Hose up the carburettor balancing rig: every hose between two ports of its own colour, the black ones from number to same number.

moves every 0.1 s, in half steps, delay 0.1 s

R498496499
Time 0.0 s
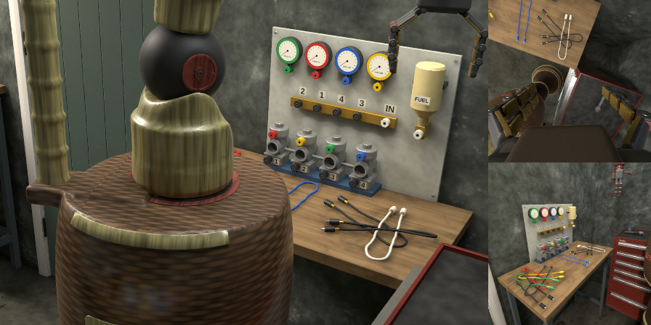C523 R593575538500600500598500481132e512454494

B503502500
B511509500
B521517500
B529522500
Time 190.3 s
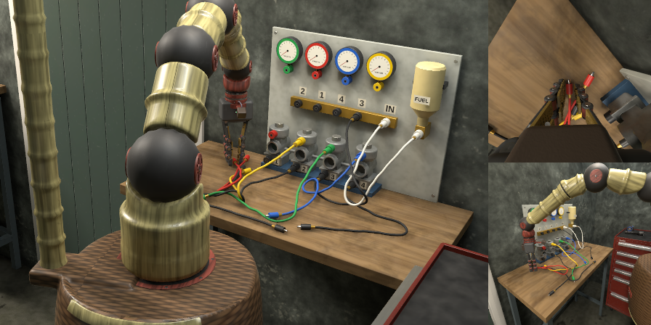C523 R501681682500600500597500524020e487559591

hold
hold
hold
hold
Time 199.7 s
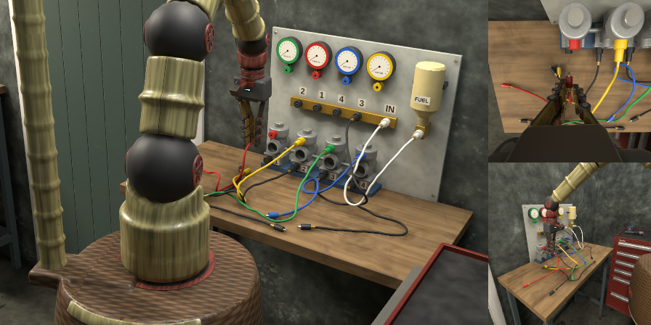C523 R515654652505600507585500448013e488528562

R527502524
R521498524
R512496515
R506494509
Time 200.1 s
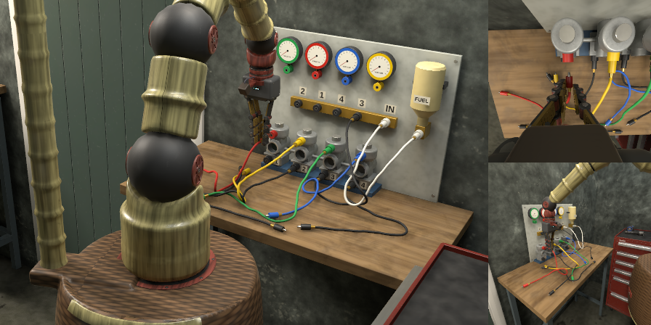C523 R520654657504600506585500447013e491530565

R503496503
R503496503
R502496501
hold
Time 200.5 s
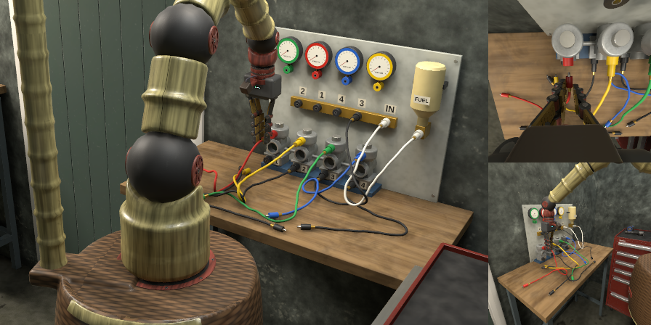C523 R520654658505600507585500447013e492531566

hold
hold
R503494503498502501500
R507494511497502503500
R508494514497502503500
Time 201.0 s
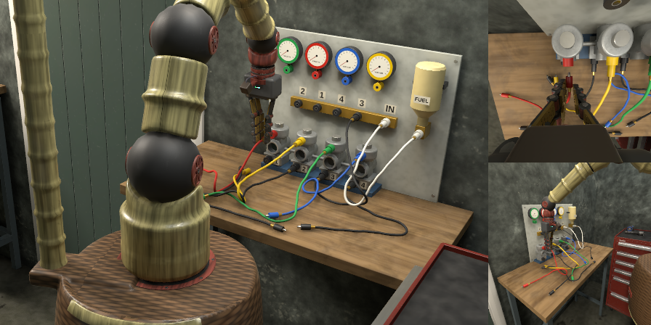C523 R521654659505600506585500447013e492532566

R510498514
R512494513503500497500
R514492515505500497500
R516488523507500496500
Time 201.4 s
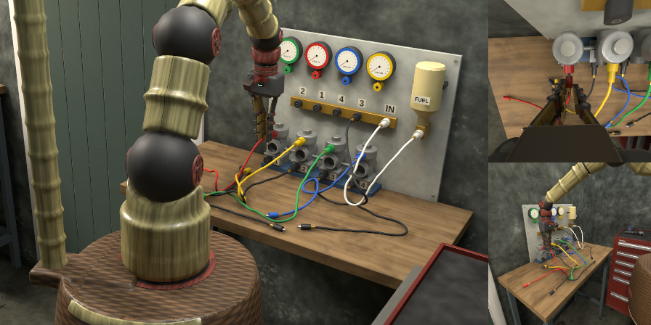C523 R522654661503600504584500446013e493534569

R520488528509500496500
R523486531
R523486531
R523484531
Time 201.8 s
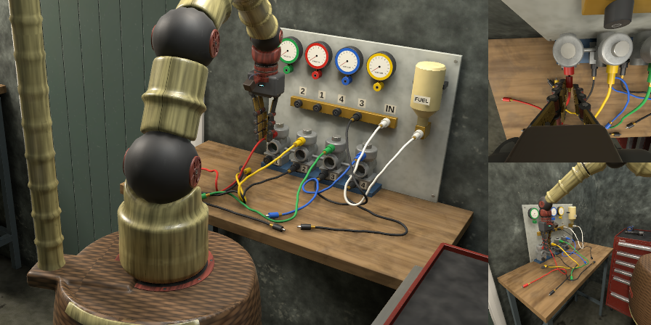C523 R522654662504600505584499446013e494536571

hold
R520486528
hold
hold
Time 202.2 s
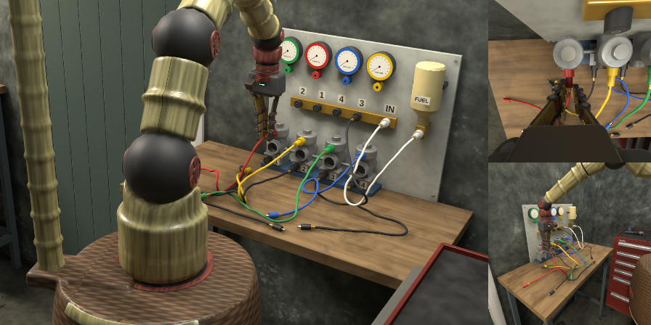C523 R523654663503600504584499446013e495537572

hold
hold
R512490513507500496500
R505492503504502499500
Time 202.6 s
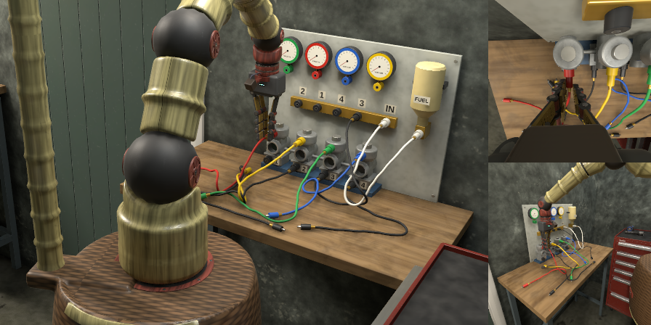C523 R523654663503600504584499446013e495537572

R501494496502502499500
R498496492500500500500
R497496490
hold
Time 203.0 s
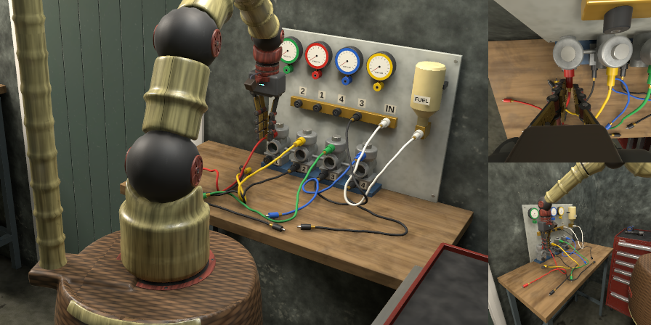C523 R523654663503600504584500446013e494535571

hold
R498494494500500500500
hold
hold
hold
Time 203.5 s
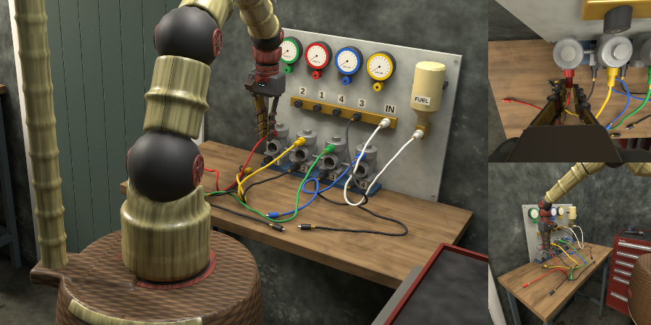C523 R523654663504600505584500446013e494535570

R498494494500500500513
hold
hold
hold
hold
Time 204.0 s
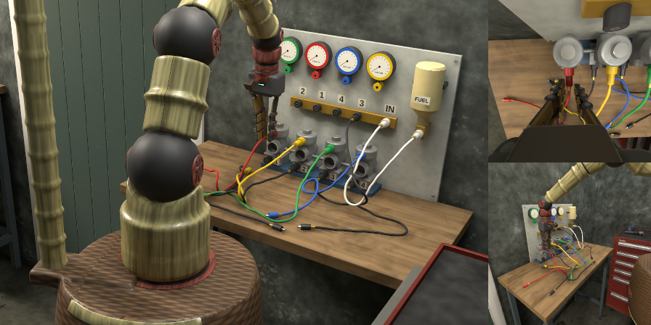C523 R523654662504600505584500446023e493534570

hold
R497490497
R489470488499500502500
R472454487499496502500
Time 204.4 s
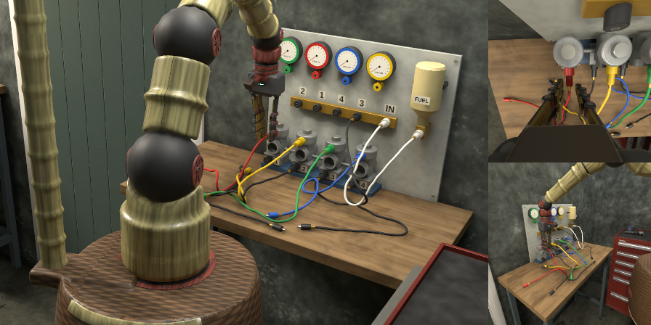C523 R522653662504600505584500446026e493534570

R452456498498482501500
R438478516498464501494
R437512529496448501500
R449548528495438503500
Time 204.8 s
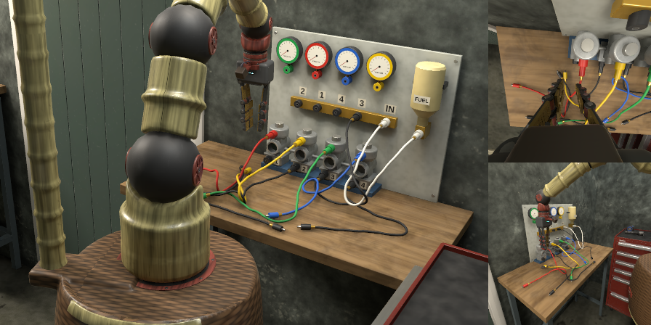C523 R513647663502600504592500461026e489531568

R470574520495432503500
R487580512497438503500
R497572503499456502500
R500556500500476500500
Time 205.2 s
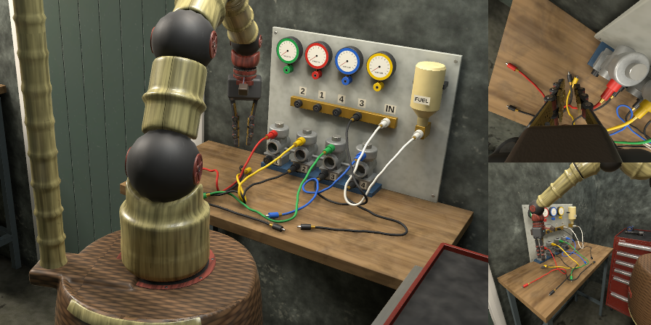C523 R507661668500600500600500503020e488540576

R501538502502490499500
R499524504
R501512504
R501506502
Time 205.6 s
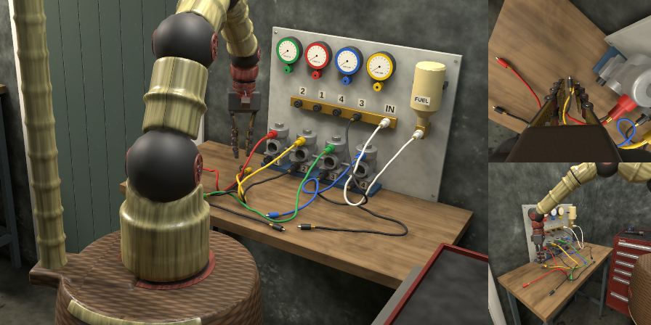C523 R506669669500600500599500511020e488545580

hold
hold
hold
R503522503
R503548512
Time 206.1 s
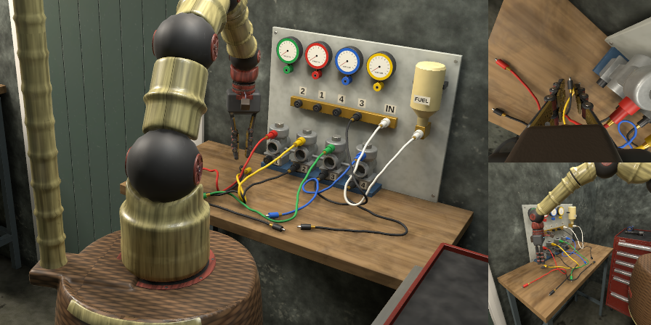C523 R506670669500600500599500510020e488545580

R503558510498500501500
R502542506
R501518498
hold
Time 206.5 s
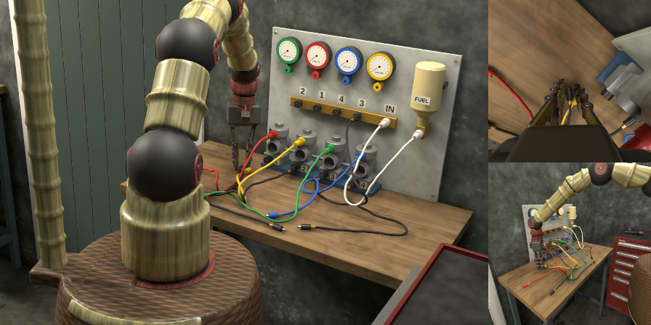C523 R507681672500600499599500510020e489552585

hold
R499496498501500502480
hold
hold
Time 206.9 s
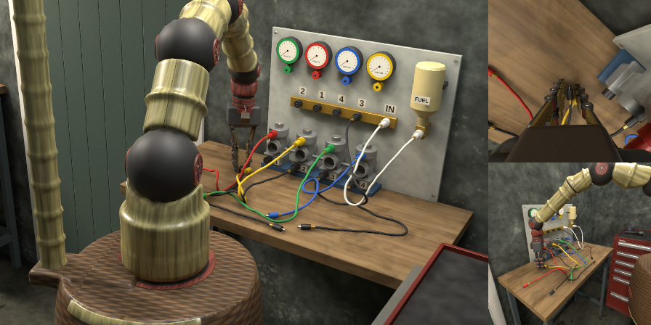C523 R507681671499600500599501510020e489553585

hold
hold
hold
hold
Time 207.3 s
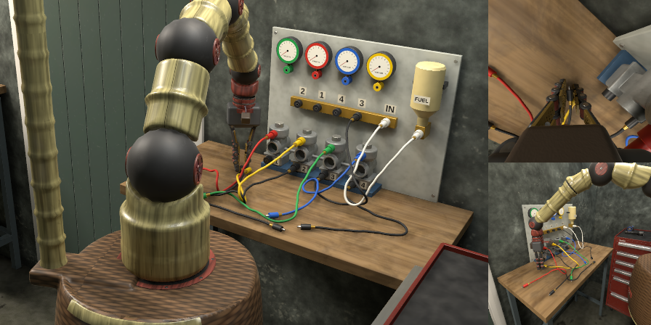C523 R507681671499600500599501510014e489553585

hold
hold
hold
hold
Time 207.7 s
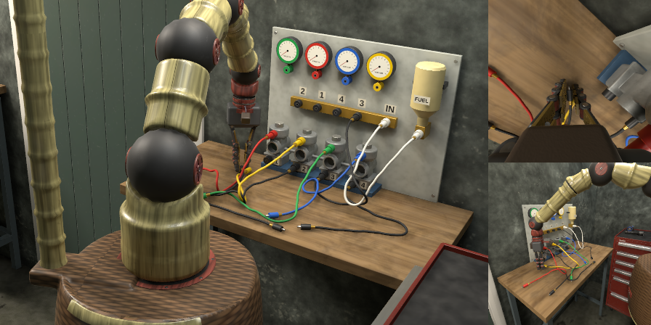C523 R507681671499600500599501510013e490553585

hold
R495492497
R487488497
R476488496
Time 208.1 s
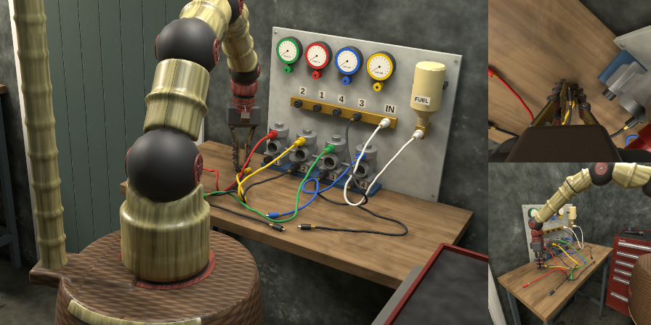C523 R506680671499600500599501510013e489553585

R470494495
R472500497
R481502497500500500510
R491502498
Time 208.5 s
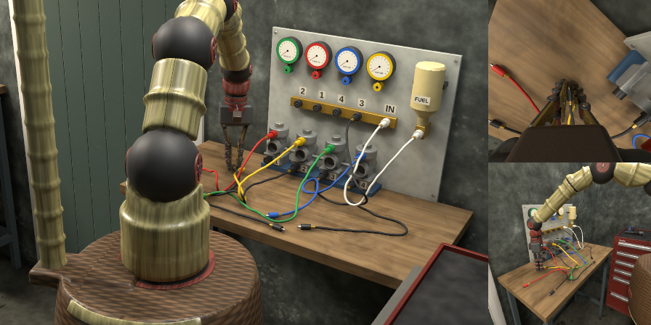C523 R501680671499600500599501510013e486551584

hold
hold
hold
R501496496
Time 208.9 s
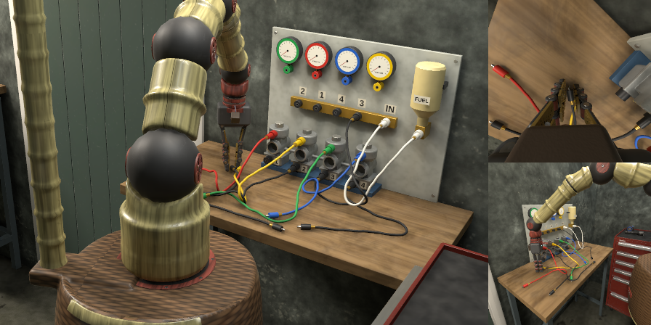C523 R500681671499600500599501510019e486552585

hold
hold
hold
R502498493500500500496
R503498489500500500477
